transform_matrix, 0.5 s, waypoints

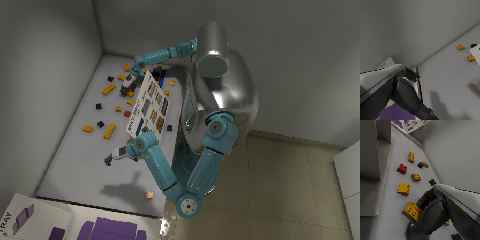R 446 -349 21, 0 0 -100, 83 56 0, 40, tips 15 19 124, 21 74 125, 5 74 125. L 463 233 243, -1 0 -100, -100 0 1, 96, tips 15 12 123, 21 -106 124, 4 -106 125. Base. Camera 368 666 1232, -16 -53 -83, -99 12 11
right matrix: -0.557 0.830 0.003 0.446 0.830 0.557 -0.002 -0.349 -0.004 0.001 -1.000 0.021; gripper: 0.040; thumb: 0.015 0.019 0.124; index: 0.021 0.074 0.125; middle: 0.005 0.074 0.125
left matrix: 0.000 -1.000 -0.005 0.463 -1.000 0.000 -0.001 0.233 0.001 0.005 -1.000 0.243; gripper: 0.096; thumb: 0.015 0.012 0.123; index: 0.021 -0.106 0.124; middle: 0.004 -0.106 0.125
base: 0.000 0.000 0.000

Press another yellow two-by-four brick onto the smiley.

right matrix: -0.548 0.837 0.000 0.446 0.837 0.548 -0.001 -0.349 -0.001 -0.001 -1.000 0.019; gripper: 0.027; thumb: 0.015 0.024 0.124; index: 0.021 0.064 0.125; middle: 0.005 0.067 0.125
left matrix: 0.001 -1.000 -0.001 0.464 -1.000 -0.001 0.000 0.234 0.000 0.001 -1.000 0.242
